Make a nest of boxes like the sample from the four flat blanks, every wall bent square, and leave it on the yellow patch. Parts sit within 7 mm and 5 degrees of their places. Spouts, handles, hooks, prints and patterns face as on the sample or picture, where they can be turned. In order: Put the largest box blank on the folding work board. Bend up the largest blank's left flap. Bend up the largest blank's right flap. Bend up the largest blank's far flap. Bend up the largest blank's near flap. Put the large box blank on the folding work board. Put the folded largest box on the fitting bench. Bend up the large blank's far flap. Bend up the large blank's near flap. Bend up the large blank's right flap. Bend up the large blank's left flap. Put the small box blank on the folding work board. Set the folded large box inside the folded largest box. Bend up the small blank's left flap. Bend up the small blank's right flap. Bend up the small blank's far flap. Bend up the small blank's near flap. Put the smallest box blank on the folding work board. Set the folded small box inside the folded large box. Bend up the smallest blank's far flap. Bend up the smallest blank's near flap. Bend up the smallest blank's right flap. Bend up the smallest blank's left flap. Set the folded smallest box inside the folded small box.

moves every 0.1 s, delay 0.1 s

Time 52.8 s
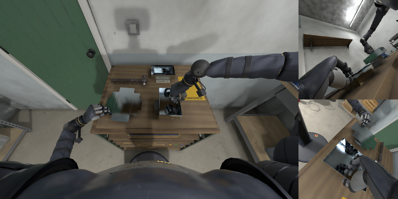C557 R541621328529596501404529502014t516531624i523559624m506560624r490541559l478540554e612539293 L435639320580538546467593481000t515461624i523447625m506447624r490460565l479461559e405624223 E500556

R459484500500501514500t499500500i500502500m500502500r500500502l500500503e492501508 Lt505463479r500500497
R450497501499501515500i500502500m500501500e486506515 L499499501500500500500m497518490r500500497l501499498
R451503502499502514500t500499500r500500502l501500502 L500490501501500498500t505463479r500500497l501499498
R459504501500502512500m500501501r500500502 L501478501502500496500i497518491r500500497l501499498
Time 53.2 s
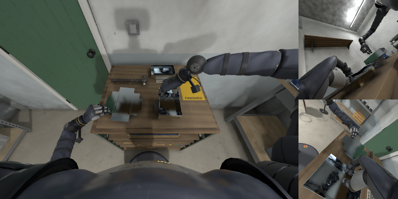C557 R523615328509600500400509503016t515531624i523562625m506563624r490541562l478539558e610539295 L435638320581536547468593482000t515460623i522448625m506447624r490460562l479460556e406624224 E500556

R477503500r500500502 L504464501504500493500e502500497
R493501499500500503500r500500502l500500501 L507454503506500490500r500499497l500500498e505502499
L509449504507500488500e509504502
Rr500500502 L510447506508500487500t506466480i497520490m499518489r500499498l500500498e518509507
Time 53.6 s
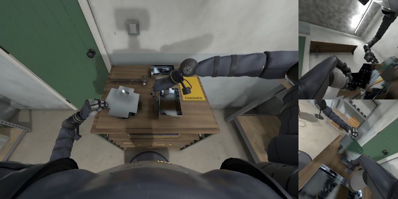C557 R514616328500600499400500504018t515530624i523563625m506564625r490541564l479539559e606542299 L437621321584523549480597489000t515458623i521447625m506447625r490459559l479459553e407625223 E500556

Rr500499501 L509452506507500488500e525512510
Rr500499501 L508461504506500490500t505468482i496522489m499519488r500499498l500499498e521509509
L504477502504500493500e511504505
L501492500
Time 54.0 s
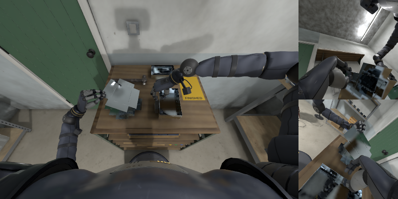C557 R514616328500600499400500504018t515530624i523563625m506564625r490540566l478539560e606542299 L441601323587505550495600498000t515457622i524446625m506446626r490458556l478459551e415628226 E500556

Li494521489m499520486r499499500
hold
hold
hold
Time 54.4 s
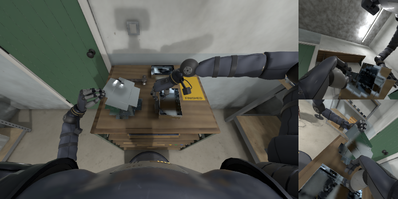C557 R514617328500600499400500504018t515530624i523563625m506564625r490540566l478539560e606542299 L441601323587504550497600498000t515457622i524446625m506446625r490458556l478458551e416629227 E500556

hold
L500500499
R500500500
hold
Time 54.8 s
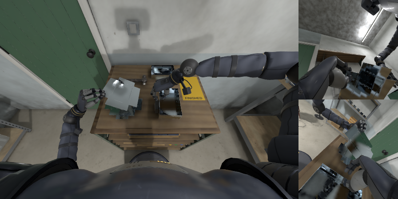C557 R514617328500600500400500504018t515530624i523563625m506564625r490540566l478539560e606542299 L441601323587504550497600498000t515457622i524446625m506446625r490457556l478458551e416629227 E500556

hold
R500507500i500501500
R501515499t500505499i500498500m500497499 Lt504469483i494522488m499521486
R501518499t500502500m500496500
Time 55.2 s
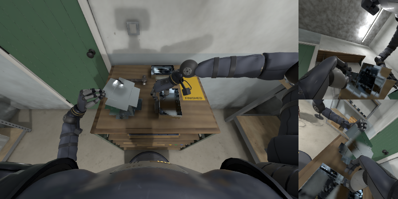C557 R514618329500600500400500504018t515530624i523563625m506564625r490540566l478539560e606543299 L441601323587504550497600498000t515457622i524446625m506446625r490457556l478458551e416629227 E500556

R500516500501501500500t500503500i500496500m500495500
R500510500t500502501i500496500m500496500 L500500500501500499500
Rt500503501i500496500m500495500
Rt500503500i500496500m500495500
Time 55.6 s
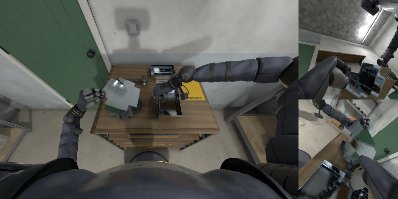C557 R514624328500600500400500505009t515534624i524558625m506558625r490540566l478539560e605546300 L441601323587503550497600499000t515458622i523446625m506446625r490457556l478458551e416629227 E500556

Rt500505500i500495500m500495500
Rt500505500i500495500m500495500
R501498500t500505500i500495500m500500499
R501492500t500506498i499497499m500496498
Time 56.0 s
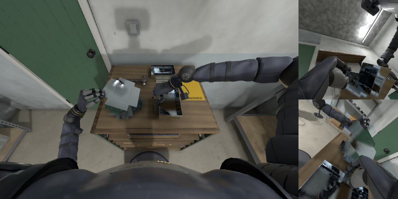C557 R514624328500600500400500505001t515538625i524554626m506553626r490540566l478539560e605546300 L441601323587503550497600499000t515458622i523446625m506446625r490457556l478458551e416629227 E500556

R503484502t501517493i498493496m499491495r500500498l501500498
R509479508t503527487i497488494m499487493r500500497
R518478515t503529486i497487494m499487493r500500497l501500497
R528483525499499500500r500500497
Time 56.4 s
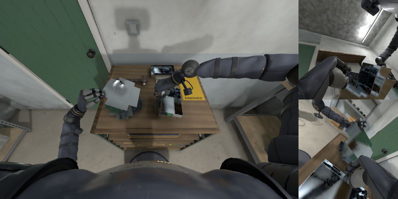C557 R517617331500600500400500505000t516539624i524553625m507552625r490540564l479539558e607544298 L441601323587503550497600499000t515458622i523446625m506446625r490457556l478458551e416629227 E500556

R536490532r500500497l501500497 Lt505470484m498521485
R539496535500499500500r500500497
R540499536r500500497l500500498
R540500536500499499500t503529486r500501497l500500498
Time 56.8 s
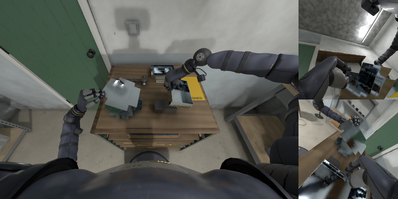C557 R532614344499600500400499503000t516539624i523552625m509552625r490540560l479539555e612546294 L441601323587503550497600499000t515458623i523446625m507446625r490457556l478458551e416629227 E500556

R539501535500499499500
R537506534m496487493r500501498l500501498
R536512533500499499500
R535520532
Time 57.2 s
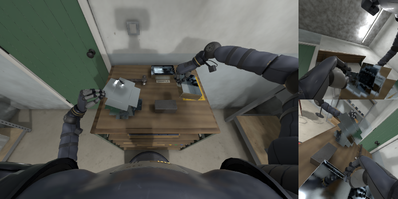C557 R549616360500600500400500502000t516539624i523552625m509552625r490541557l479540552e611550295 L441601323587503550497600499000t515458623i523446625m507446625r490457556l478458551e416629227 E500556

R533526530501499500500i497489495r499501499l500501499
R528526525
R523520520500499499500
R513511511r500502499l500501500
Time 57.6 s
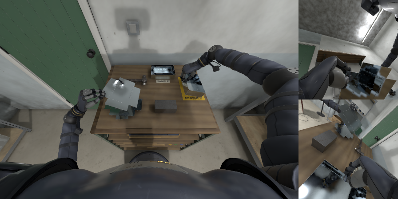C557 R563626371499600500400499501000t516539624i523552625m509552625r490542556l478541551e605558300 L441601323587503550497600499000t515458623i523446625m507446625r490457556l478458551e416629227 E500556

hold
hold
hold
hold
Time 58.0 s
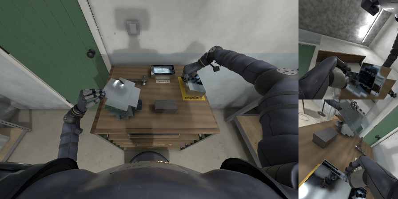C557 R565628373499600499400499500000t516539624i523552625m509552625r490543556l478542551e601561302 L441601323587503550497600499000t515458623i523446625m507446625r490457556l478458551e416629227 E500556

hold
R500507501502500495500 L516497498500499500500t504471485i495523488
R500515500503499491500 L534495495
R500519499504499490500 L546494493e522505487
